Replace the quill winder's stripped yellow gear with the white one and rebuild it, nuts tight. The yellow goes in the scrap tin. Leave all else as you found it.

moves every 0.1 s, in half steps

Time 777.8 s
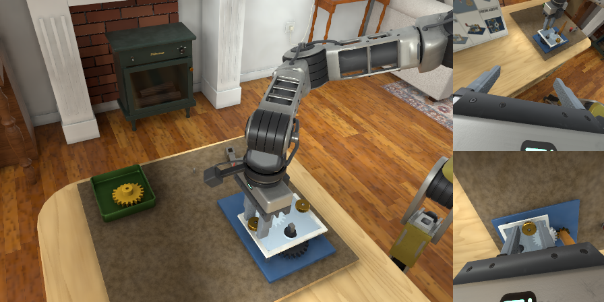C540 R523639358500600500447500585036e548591424 L615591312427567517526504597110e697604272

R500500500500394500500
R500500500500394500500
R500500500500394500500
R498500501498394501500
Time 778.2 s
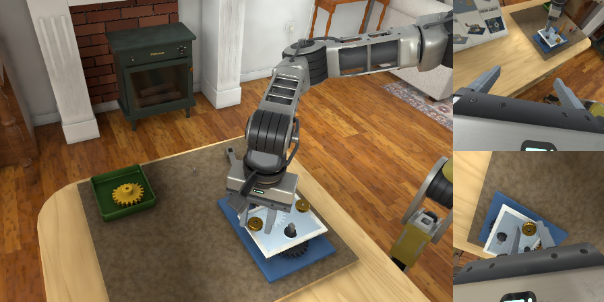C540 R523639358500600500402500522036e548589425 L615591312427567517526504597110e697604272

R500500500498394501500
R500500500500394500500
R500500500500394500500
R500500500500394500500
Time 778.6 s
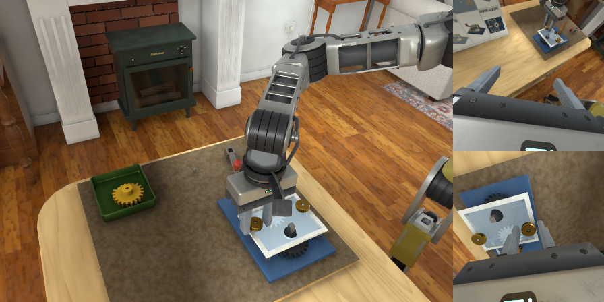C540 R522639358500600500416500446036e548588425 L615591312427567517526504597110e697604272

R500500500500394500500
R500500500500394500500
R500500500500394500500
R500500500500394500500
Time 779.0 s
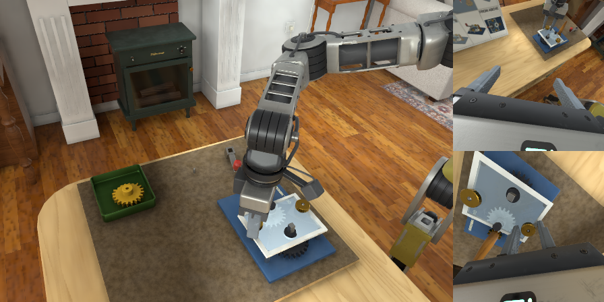C540 R523639358500600500479500402036e547586425 L615591312427567517526504597110e697604272

R500498500500394500500
R500500500501394502500
R500500500501394502500
R500500500500394500500
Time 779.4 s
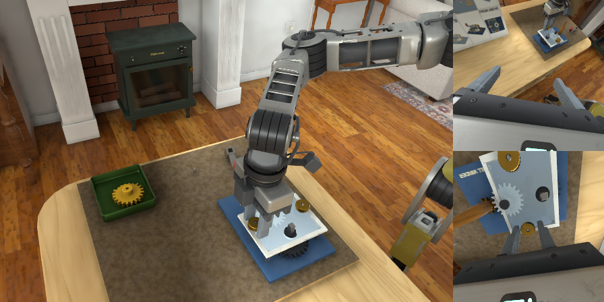C540 R522638358500600500555500416036e547585426 L615591312427567517526504597110e697604272

R500500500500400500500
R500500500500436500500
hold
hold
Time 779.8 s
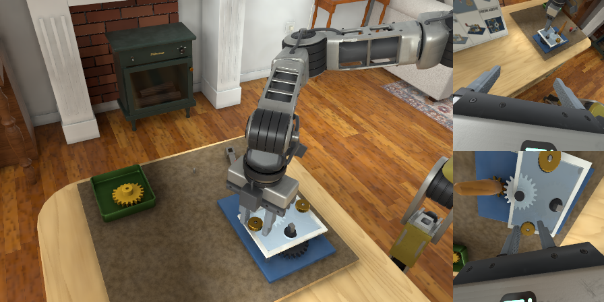C540 R522638358500600500582500443036e547584426 L615591312427567517526504597110e697604272

hold
R500500500500516500464
R500500500500536500500
R500500500500564500500
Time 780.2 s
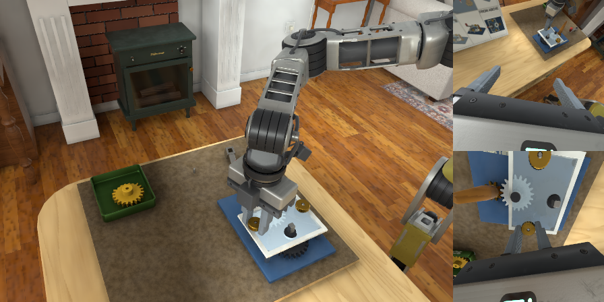C540 R522638358500600500570500428027e547585426 L615591312427567517526504597110e697604272

R502500499499590498500
R502500499499604498500
R502500499500606500500
R502500499500606500500
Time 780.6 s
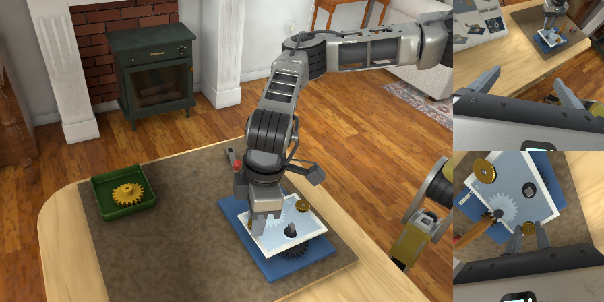C540 R522638358500600500511500401027e547586425 L615591312427567517526504597110e697604272

R500502500500606500500
R500502500499606498500
R500502500500608500500
R500502500500608500500
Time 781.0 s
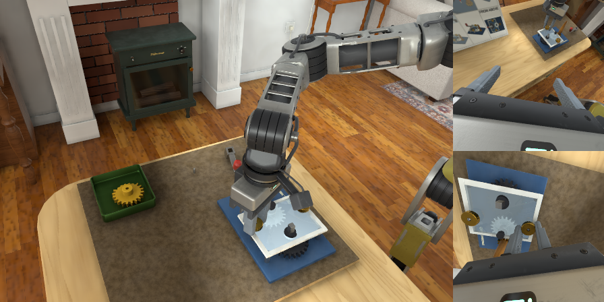C540 R522638358500600500430500429027e547587425 L615591312427567517526504597110e697604272

R500502500500606500500
R500502500500606500500
R500502500500606500500
R500502500500606500500
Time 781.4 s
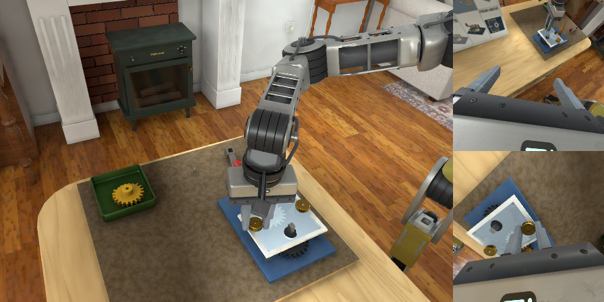C540 R522639358500600500400500500027e548589425 L615591312427567517526504597110e697604272

R500502500500606500500
R500502500500606500500
R500502500500606500500
R500502500500608500500
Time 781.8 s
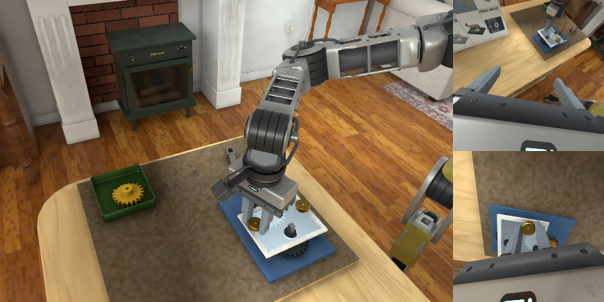C540 R522639358500600500429500571027e548590425 L615591312427567517526504597110e697604272

R500502500500608500500
R500502500500606500500
R500502500500606500500
R500502500500606500500
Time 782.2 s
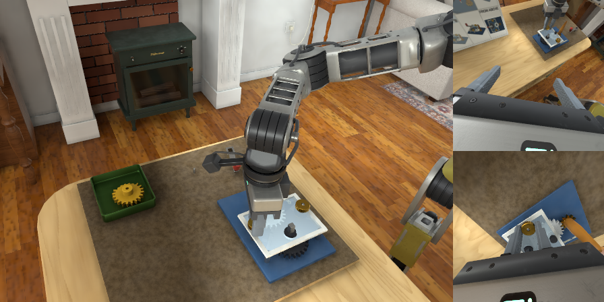C540 R522639358500600500501500600027e549592424 L615591312427567517526504597110e697604272

R500502500500606500500
R500502500500606500500
R500502500500606500500
R500502500500608500500
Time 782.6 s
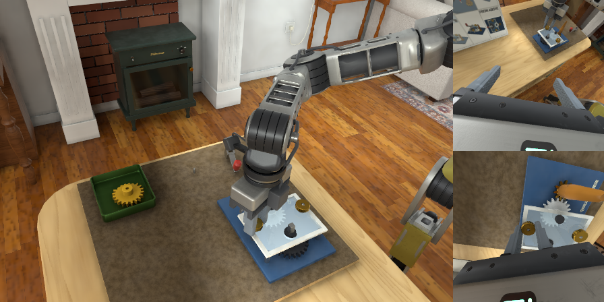C540 R522639358500600500572500570027e549594424 L615591312427567517526504597110e697604272

R500502500500608500500
R502502499500606500500
R502502499500598500500
R502502499500562500500
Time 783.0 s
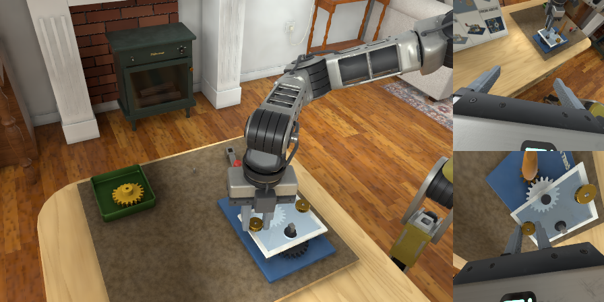C540 R522639358500600500600500509027e550597423 L615591312427567517526504597110e697604272

hold
R503502501500504500500
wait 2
R500500500500500500500
hold
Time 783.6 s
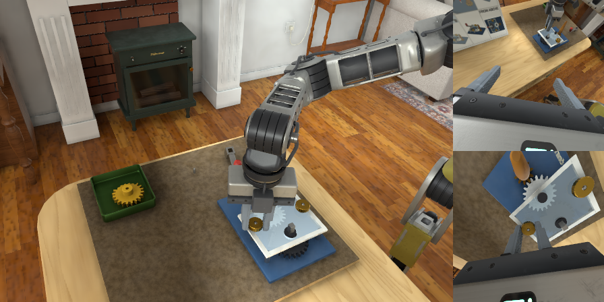C540 R522639358500600500600500498027e550597423 L615591312427567517526504597110e697604272

hold
hold
R502500499500482500510
R503502501500462500500
R503502501500434500500
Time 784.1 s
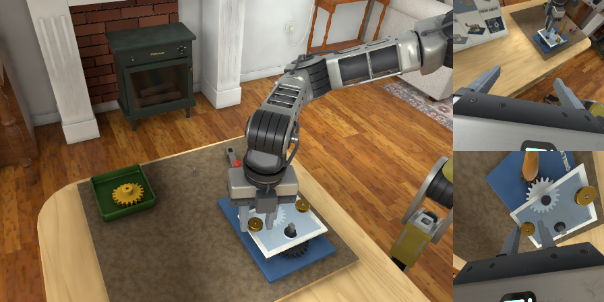C540 R523639358500600500599500512037e550597423 L615591312427567517526504597110e697604272

R500500500500408500500
R499500498500396500500
R499498498500394500500
R498500501500394500500
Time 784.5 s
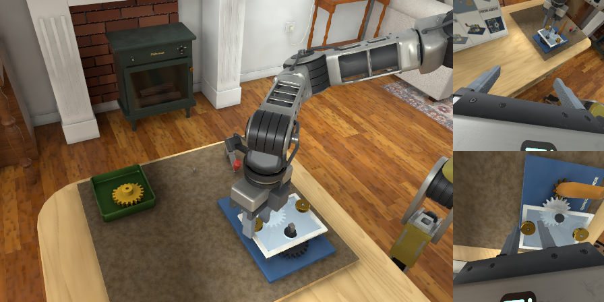C540 R523639358500600500559500581037e549594424 L615591312427567517526504597110e697604272

R499500503498394501500
R500500500498394501500
R500500500500394500500
R500500500500394500500
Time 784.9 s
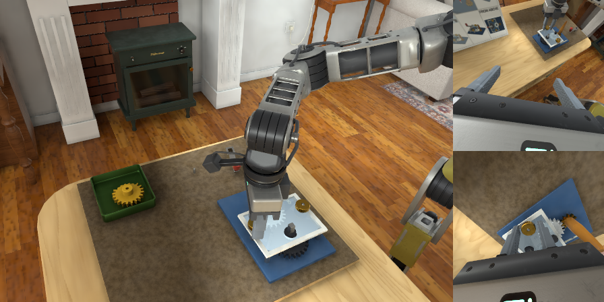C540 R523639358500600500484500599037e549592424 L615591312427567517526504597110e697604272

R500500500500394500500
R500500500501394502500
R500500500500394500500
R500500500500392500500
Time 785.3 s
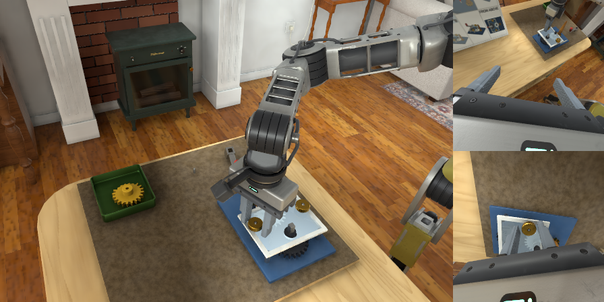C540 R523639358500600500418500558037e548590425 L615591312427567517526504597110e697604272

R500500500500394500500
R500500500500394500500
R500498500500394500500
R500500500500394500500
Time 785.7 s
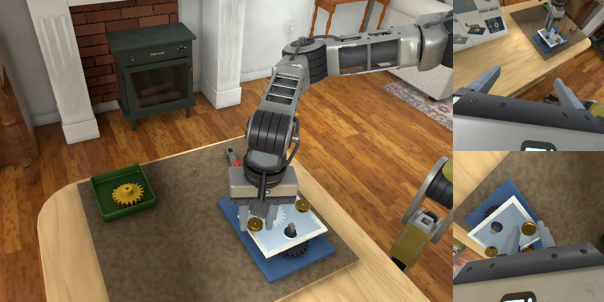C540 R523639358500600500400500492037e548588425 L615591312427567517526504597110e697604272

R500500500500394500500
R500500500500394500500
R500500500500394500500
R500500500500392500500
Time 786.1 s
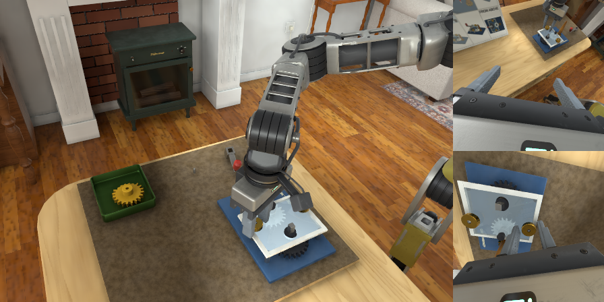C540 R523639358500600500443500418037e547587425 L615591312427567517526504597110e697604272

R500500500500392500500
R500500500500394500500
R500500500500394500500
R500500500500394500500
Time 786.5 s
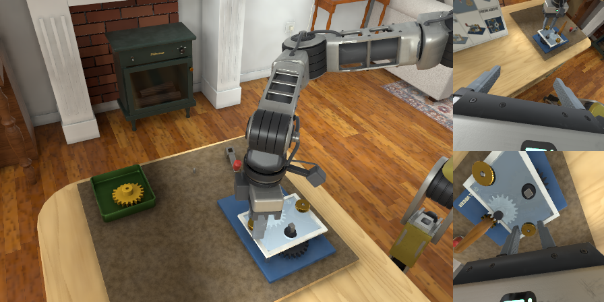C540 R523639358500600500509500400037e547586426 L615591312427567517526504597110e697604272

R500500500500394500500
R500500500500394500500
R500500500502400499500
R500500500500438500500
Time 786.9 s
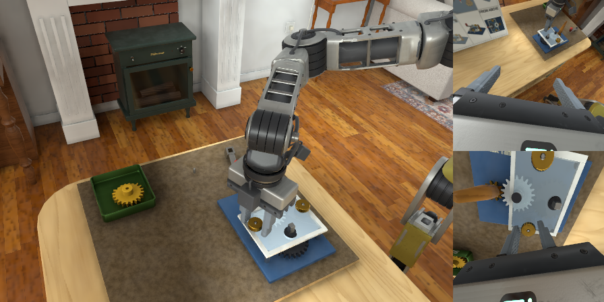C540 R523639358500600500580500440037e547585426 L615591312427567517526504597110e697604272

R500500500500478500500
R500500500
hold
R500500500500502500463
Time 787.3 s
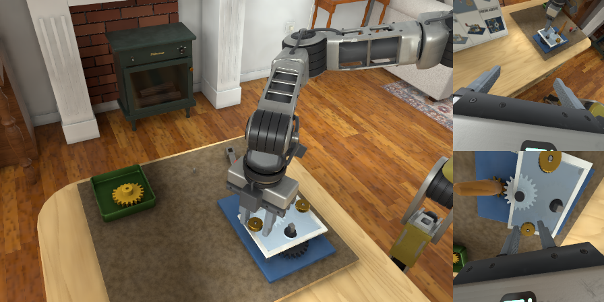C540 R523639358500600500582500443036e547584426 L615591312427567517526504597110e697604272

R500500500500516500500
R502500499500536500500
R502500499500566500500
R502500499500592500500
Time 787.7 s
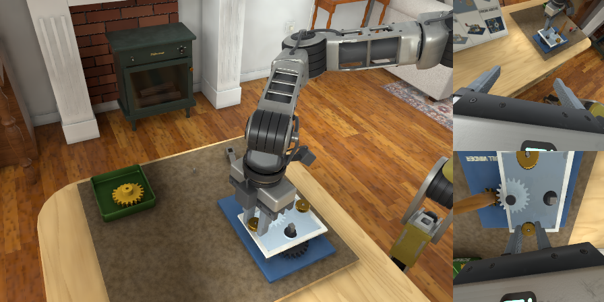C540 R522639358500600500556500417026e547585426 L615591312427567517526504597110e697604272

R502500499500606500500
R501500497500608500500
R501500497500608500500
R501500497500610500500
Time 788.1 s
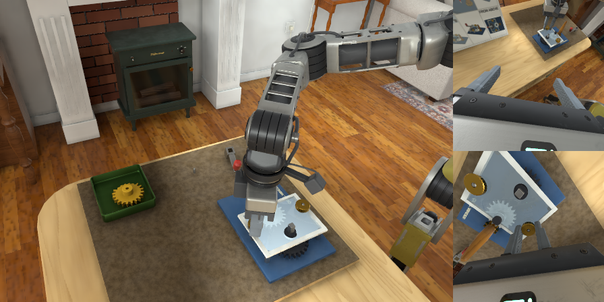C540 R522639358500600500480500402026e547586425 L615591312427567517526504597110e697604272

R501500497500610500500
R501500497500608500500
R501500497500608500500
R501500497500610500500
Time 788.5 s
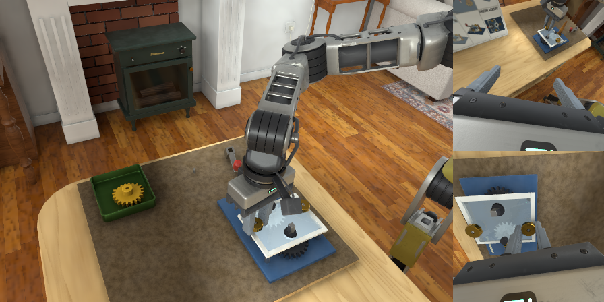C540 R522639358500600500421500439026e548588425 L615591312427567517526504597110e697604272

R501500497500610500500
R499500498500608500500
R499500498500608500500
R499500498500608500500
